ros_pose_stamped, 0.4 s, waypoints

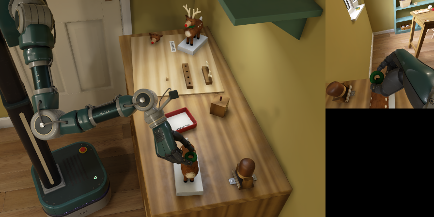R 338 -713 178, 59 -42 -69, -59 -81 -1, 24, tips 15 16 125, 15 66 126, 6 44 68, -10 42 60, -22 40 54. Base. Camera -16 -1207 1028, 32 61 -72, 88 -47 0
pose: {position: {x: 0.3378, y: -0.7130, z: 0.1781}, orientation: {x: 0.874, y: -0.285, z: 0.375, w: 0.117}}
gripper: {position: 0.0240}
thumb: {thumb_x: 0.0154, thumb_y: 0.0158, thumb_z: 0.1246}
index: {index_x: 0.0154, index_y: 0.0661, index_z: 0.1261}
middle: {middle_x: 0.0063, middle_y: 0.0436, middle_z: 0.0676}
ring: {ring_x: -0.0104, ring_y: 0.0418, ring_z: 0.0602}
little: {little_x: -0.0216, little_y: 0.0402, little_z: 0.0544}
base: {forward: 0.0000, left: 0.0000, turn_left: 0.000}

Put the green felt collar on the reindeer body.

pose: {position: {x: 0.3392, y: -0.7138, z: 0.1758}, orientation: {x: 0.880, y: -0.286, z: 0.363, w: 0.113}}
gripper: {position: 0.0091}
thumb: {thumb_x: 0.0159, thumb_y: 0.0216, thumb_z: 0.1242}
index: {index_x: 0.0161, index_y: 0.0600, index_z: 0.1249}
middle: {middle_x: 0.0063, middle_y: 0.0436, middle_z: 0.0673}
ring: {ring_x: -0.0105, ring_y: 0.0419, ring_z: 0.0604}
little: {little_x: -0.0208, little_y: 0.0409, little_z: 0.0536}
